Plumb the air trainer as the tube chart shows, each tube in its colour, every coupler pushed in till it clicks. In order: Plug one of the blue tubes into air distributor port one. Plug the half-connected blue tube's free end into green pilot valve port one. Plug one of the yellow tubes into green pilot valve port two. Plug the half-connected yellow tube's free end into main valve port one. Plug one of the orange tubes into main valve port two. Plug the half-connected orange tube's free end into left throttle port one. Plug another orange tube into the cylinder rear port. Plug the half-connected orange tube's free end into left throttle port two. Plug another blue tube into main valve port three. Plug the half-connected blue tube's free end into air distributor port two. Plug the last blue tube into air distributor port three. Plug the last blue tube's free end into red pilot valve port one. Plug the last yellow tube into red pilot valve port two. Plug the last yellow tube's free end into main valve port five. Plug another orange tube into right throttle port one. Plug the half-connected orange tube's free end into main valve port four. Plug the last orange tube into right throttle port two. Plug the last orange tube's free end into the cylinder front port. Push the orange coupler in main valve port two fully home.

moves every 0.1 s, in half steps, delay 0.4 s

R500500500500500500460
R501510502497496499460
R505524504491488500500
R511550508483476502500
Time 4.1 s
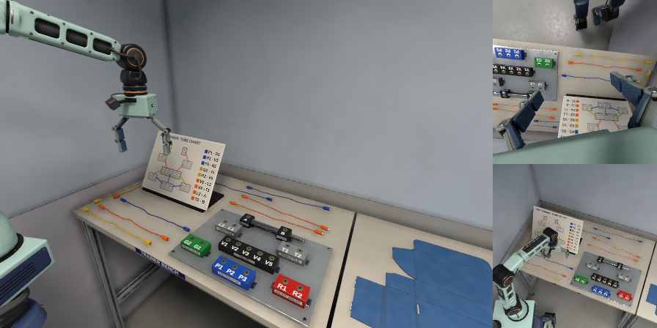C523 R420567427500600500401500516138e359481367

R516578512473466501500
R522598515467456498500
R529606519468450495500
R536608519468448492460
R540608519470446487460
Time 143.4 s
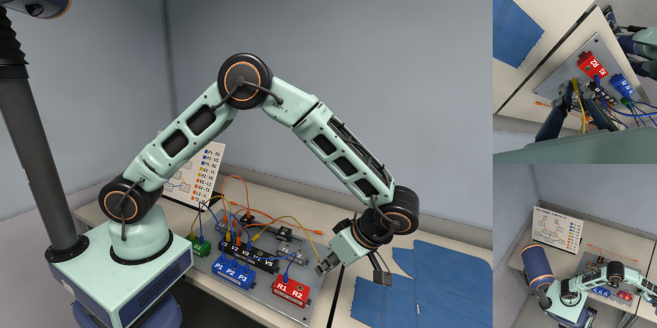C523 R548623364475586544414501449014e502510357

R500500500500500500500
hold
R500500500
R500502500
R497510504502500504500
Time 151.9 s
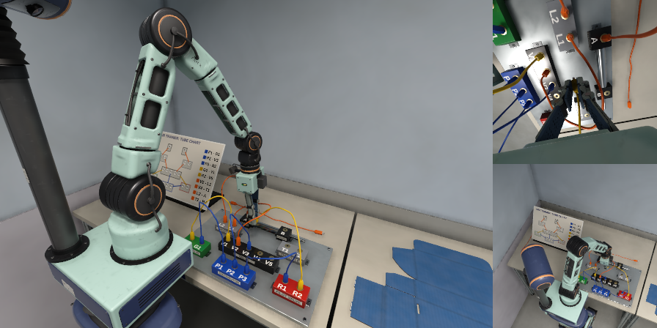C523 R508619421510599495556499583012e449483391

R506440490483564494500
R512464493480562493500
R526492490477562495500
R537514480477562495500
R543530470478564494500
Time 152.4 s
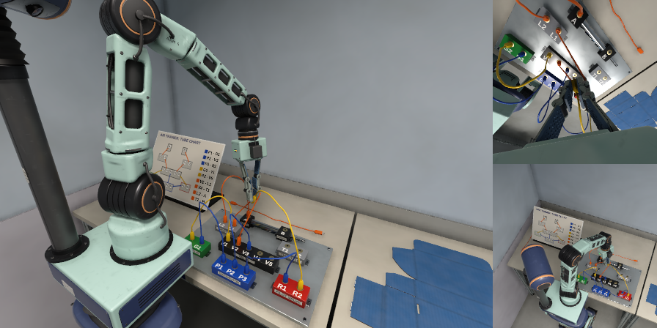C523 R507594416508597478593500537012e444481383

R540540462480564497500
R540550457482564501500
R541558454483566502500
R541562454485566506500
R542568452486564508500
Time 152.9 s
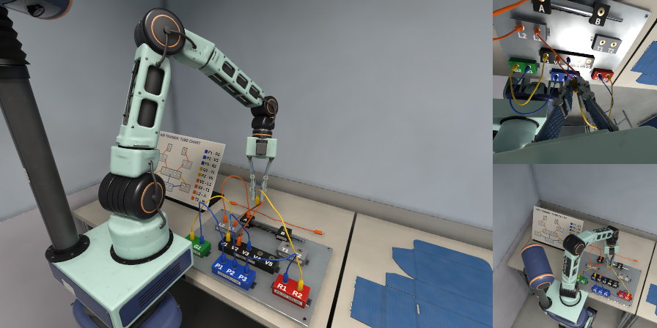C523 R513598411490591460598501479012e455490406

R536582457489560509500
R529586466492552507500
R518572479496534505500
R509550491500514500500
R502524499501504497500
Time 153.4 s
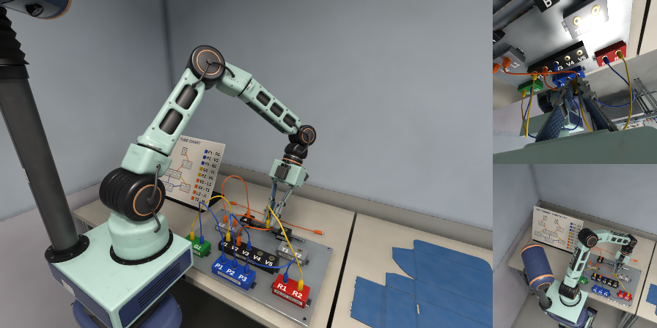C523 R523615400459583463568500426012e481510420

hold
R500500500
hold
hold
hold
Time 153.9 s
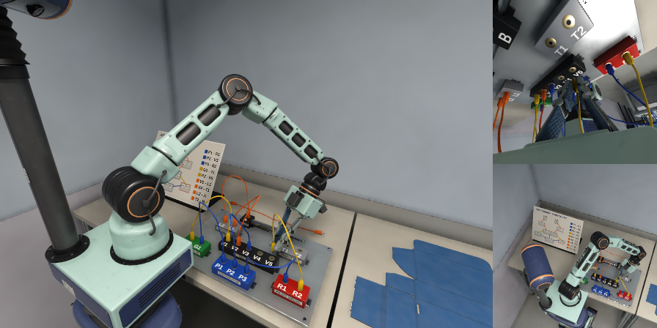C523 R526629396449581471550500413012e491520420

hold
hold
R499510498498500501500
R499520498496500502500
R499522498
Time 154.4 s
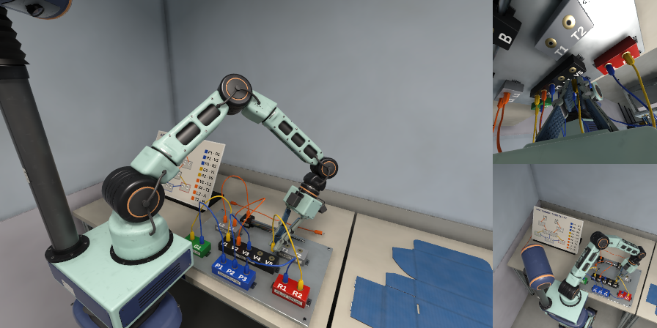C523 R526629396450581471550500413012e491520420

R499518498
R498514501
R498512501
R500512500
R500512500
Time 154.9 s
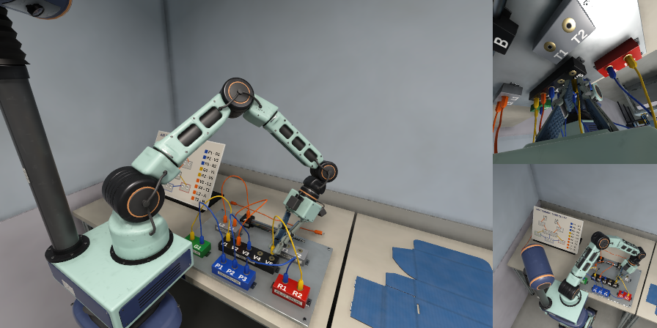C523 R526633395449580469550499413012e492523421

R500514500
R500516500
R500520500
R500524500
R500520500
